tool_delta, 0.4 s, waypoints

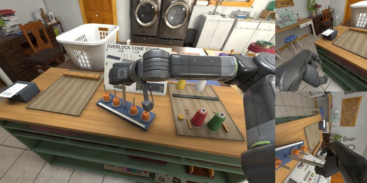R -54 297 399, -1 69 72, -100 1 -2, 23, tips 15 22 124, 15 76 125, 6 44 74, -10 40 66, -21 39 60. L -523 406 170, 29 88 37, 79 0 -62, 26, tips 15 -19 124, 15 -75 126, 7 -43 74, -10 -41 66, -21 -39 60. Base. Head -22 36. Camera 1338, 2 66 76, 100 -3 0

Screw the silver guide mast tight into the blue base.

R480500493499534500495t500503500i500492500m500500501r500500500l500500500 L500499500500500500501t500500500i500500500m500500499r500500500l500500500 B500500500
